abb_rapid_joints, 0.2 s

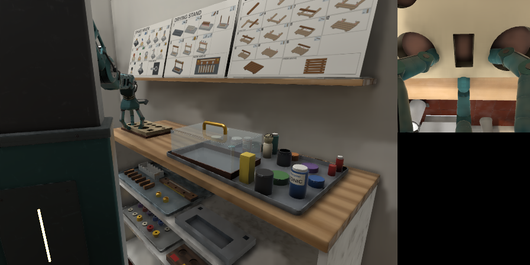R joints 18 36 52 11 -49 163, 618 -159 28, 0 0 -100, -100 9 0, 51, tips 0 -44 152, 37 21 152, -13 8 149. Torso joints 775. Camera -548 -149 287, 92 -29 -25, -30 -95 -1
MoveAbsJ [18.0,35.9,52.0,10.7,-48.7,163.0], vmax, fine, tool0;
g_MoveTo 50.8;
Set_thumb [0.0,-43.6,151.8];
Set_index [36.6,21.1,151.9];
Set_middle [-13.3,7.7,149.3];
Set_torso [775.2];

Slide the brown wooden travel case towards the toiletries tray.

MoveAbsJ [20.1,30.0,62.9,11.2,-54.2,162.4], vmax, fine, tool0;
g_MoveTo 35.9;
Set_thumb [0.0,-10.8,140.2];
Set_index [-2.4,-1.3,133.2];
Set_middle [11.6,-7.3,130.3];
